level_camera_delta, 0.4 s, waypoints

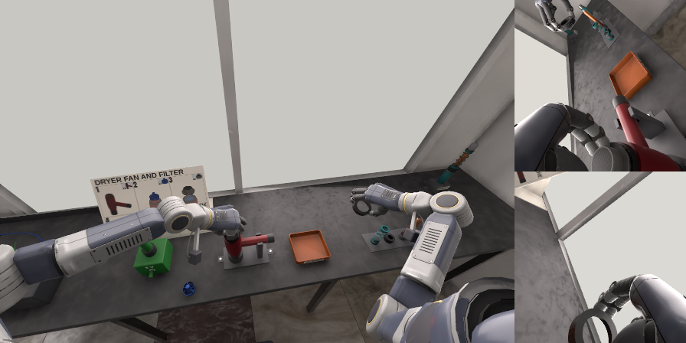R 369 570 418, -2 94 35, -74 -25 62, 52, tips 16 15 124, 23 82 125, 6 81 125, -10 43 56, -22 42 51. L -89 603 343, -3 97 26, -96 4 -26, 33, tips 15 -23 124, 24 -71 125, 6 -71 125, -10 -42 56, -22 -41 51. Base. Camera 811, 0 69 72, 100 0 0

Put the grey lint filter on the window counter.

R500500500500500500485t501526494i498486498m501487497r500500500l500500500 L457473500500473500485t501490498i499506499m500504499r500500500l500500500 B500500500
